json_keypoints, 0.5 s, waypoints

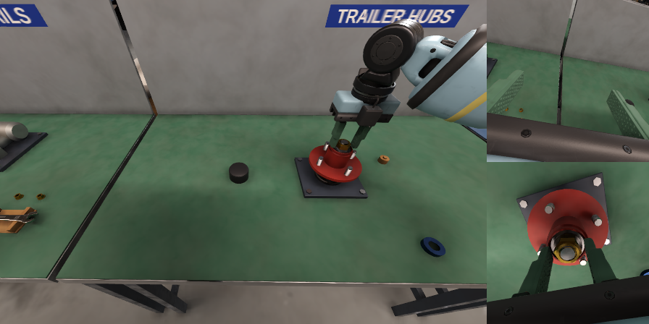R 573 -242 136, 1 0 -100, -3 -100 0, 42. L 330 445 389, 92 -9 -38, -9 -100 2, 110. Base. Camera 206 2 431, 70 1 -71, 2 -100 0
{"right": {"points": [571.8, -241.9, 256.5, 573.6, -210.7, 136.5, 571.5, -272.8, 136.4]}, "left": {"points": [219.6, 455.8, 434.5, 324.4, 380.4, 390.4, 335.8, 509.8, 387.6]}, "base": [0.0, 0.0, 0.000]}

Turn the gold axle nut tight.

{"right": {"points": [571.4, -242.1, 256.8, 569.9, -232.1, 136.8, 574.3, -251.6, 136.8]}, "left": {"points": [218.9, 454.7, 435.3, 323.7, 379.2, 391.3, 335.1, 508.7, 388.6]}, "base": [-0.1, 0.3, 0.000]}
